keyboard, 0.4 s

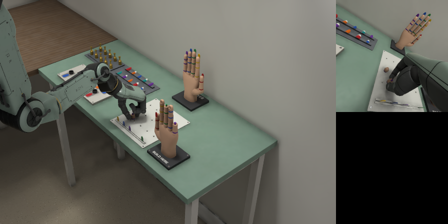R -135 1045 1364, 0 100 0, 91 0 40, 3, tips 19 41 149, 21 74 150, 8 52 90, -13 48 80. Base. Camera 1066, 0 60 80, 100 0 0

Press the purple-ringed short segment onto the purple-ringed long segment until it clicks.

> r2 x3 thumb 0 12 -3 index 2 -12 -3 middle 0 0 -6 ring 0 0 -5
